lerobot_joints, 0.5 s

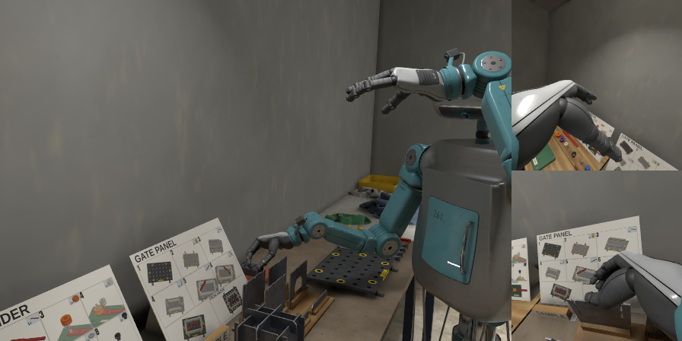R joints 16 13 -6 103 1 -51 80, 597 -241 179, 62 51 -59, 65 -76 2, 18, tips 15 31 125, 21 63 125, 4 63 125. L joints 93 42 -28 121 60 -91 96, 459 150 671, 47 -73 -49, -88 -36 -30, 96, tips 15 12 123, 21 -106 124, 4 -106 125. Torso joints 380. Camera 915 992 686, -25 -95 -17, -97 25 1
{"right_j1.pos": 16.3, "right_j2.pos": 13.0, "right_j3.pos": -6.5, "right_j4.pos": 102.5, "right_j5.pos": 0.5, "right_j6.pos": -51.4, "right_j7.pos": 80.4, "right_grip.pos": 18, "right_thumb_x.pos": 15.2, "right_thumb_y.pos": 30.6, "right_thumb_z.pos": 124.5, "right_index_x.pos": 21.1, "right_index_y.pos": 63.1, "right_index_z.pos": 125.2, "right_middle_x.pos": 3.9, "right_middle_y.pos": 63.2, "right_middle_z.pos": 124.9, "left_j1.pos": 93.1, "left_j2.pos": 42.1, "left_j3.pos": -28.3, "left_j4.pos": 121.4, "left_j5.pos": 60.1, "left_j6.pos": -90.6, "left_j7.pos": 96.4, "left_grip.pos": 100, "left_thumb_x.pos": 15.1, "left_thumb_y.pos": 11.9, "left_thumb_z.pos": 123.1, "left_index_x.pos": 21.2, "left_index_y.pos": -105.6, "left_index_z.pos": 124.3, "left_middle_x.pos": 4.1, "left_middle_y.pos": -106.1, "left_middle_z.pos": 125.3, "t1.pos": 380.5}

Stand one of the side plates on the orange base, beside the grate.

{"right_j1.pos": 16.1, "right_j2.pos": 12.1, "right_j3.pos": -6.7, "right_j4.pos": 101.9, "right_j5.pos": -0.8, "right_j6.pos": -50.5, "right_j7.pos": 80.8, "right_grip.pos": 19, "right_thumb_x.pos": 15.4, "right_thumb_y.pos": 30.3, "right_thumb_z.pos": 124.6, "right_index_x.pos": 21.1, "right_index_y.pos": 63.6, "right_index_z.pos": 125.2, "right_middle_x.pos": 3.9, "right_middle_y.pos": 63.4, "right_middle_z.pos": 125.0, "left_j1.pos": 93.1, "left_j2.pos": 42.1, "left_j3.pos": -28.3, "left_j4.pos": 121.4, "left_j5.pos": 60.1, "left_j6.pos": -90.6, "left_j7.pos": 96.4, "left_grip.pos": 100, "left_thumb_x.pos": 15.1, "left_thumb_y.pos": 11.9, "left_thumb_z.pos": 123.1, "left_index_x.pos": 21.2, "left_index_y.pos": -105.6, "left_index_z.pos": 124.3, "left_middle_x.pos": 4.1, "left_middle_y.pos": -106.1, "left_middle_z.pos": 125.3, "t1.pos": 380.5}
